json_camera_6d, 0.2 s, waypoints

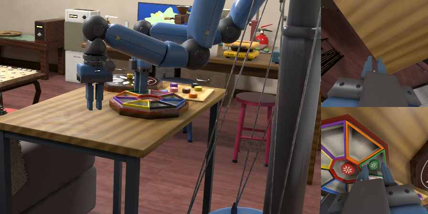R -76 -69 1871, -5 96 27, -41 -26 87, 39. L -194 -5 1435, -5 96 26, 91 -6 41, 16. Base. Camera 480, 5 -96 -26
{"right": {"position": [-0.076, -0.069, 1.871], "rotation": [-0.910, 0.063, -0.410, -0.411, -0.263, 0.873], "gripper": 0.039}, "left": {"position": [-0.194, -0.005, 1.435], "rotation": [-0.409, -0.260, 0.875, 0.911, -0.065, 0.407], "gripper": 0.016}, "base": [0.000, 0.000, 0.000]}

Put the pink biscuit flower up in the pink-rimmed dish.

{"right": {"position": [-0.066, -0.098, 1.875], "rotation": [-0.915, 0.062, -0.399, -0.401, -0.259, 0.879], "gripper": 0.039}, "left": {"position": [-0.194, -0.005, 1.436], "rotation": [-0.422, -0.254, 0.870, 0.905, -0.069, 0.419], "gripper": 0.016}, "base": [0.000, 0.000, 0.000]}
